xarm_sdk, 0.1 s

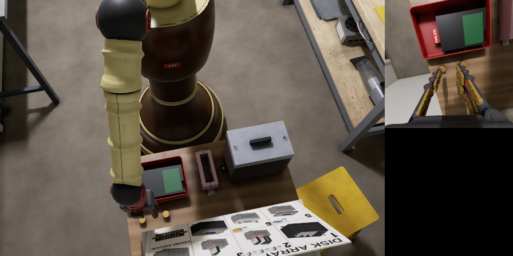R 698 -153 90, -2 4 -100, 10 99 4, 40. Base. Camera 978 -26 1260, -42 5 -90, 15 99 -2
arm.set_servo_cartesian([698.3, -152.6, 90.3, 177.9, -1.5, 174.3])
arm.set_gripper_position(258)
base.move(0.0, 0.0, 0.0)

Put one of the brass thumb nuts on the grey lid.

arm.set_servo_cartesian([706.5, -175.1, 72.2, 179.8, -0.4, 178.2])
